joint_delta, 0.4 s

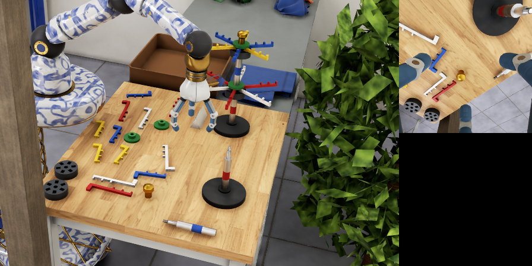R joints -4 50 -43 62 32 79 37, 612 -170 243, 0 0 -100, 33 -94 0, 93, tips 0 -55 146, 47 27 146, -47 27 147. Torso joints 587. Base. Camera 948 -1544 1132, -18 82 -55, 96 27 7

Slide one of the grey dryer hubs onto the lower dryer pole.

R501501500499500500500501t500500500i500500500m500500500 B470501500
